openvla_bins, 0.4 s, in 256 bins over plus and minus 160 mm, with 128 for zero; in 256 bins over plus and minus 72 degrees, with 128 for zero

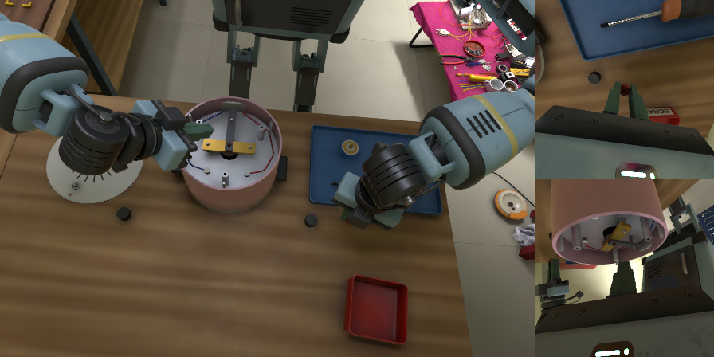R -114 -86 628, 55 -17 81, -63 -73 27, 0. L 167 77 690, -7 39 92, 88 45 -13, 16. Base. Camera 730, 7 -40 -92

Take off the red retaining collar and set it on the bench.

128 128 128 128 128 128 0 125 145 167 128 128 128 0 128 128 128
